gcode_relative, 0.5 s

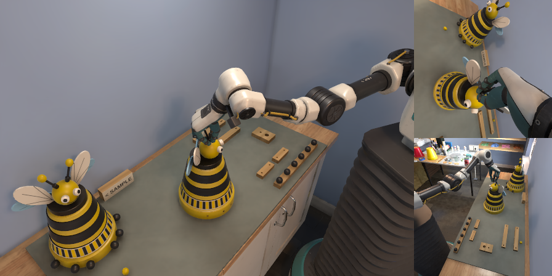R 677 -216 318, -25 -17 -95, 94 -29 -20, 1, tips 16 38 124, 24 51 125, 6 58 125, -11 43 56, -22 42 51. Base. Camera 924 480 928, -25 -73 -63, -94 33 -1

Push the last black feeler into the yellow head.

G91 G1 X-0.7 Y-1.3 Z-2.4 A0.0 B0.0 C0.0 S0.0
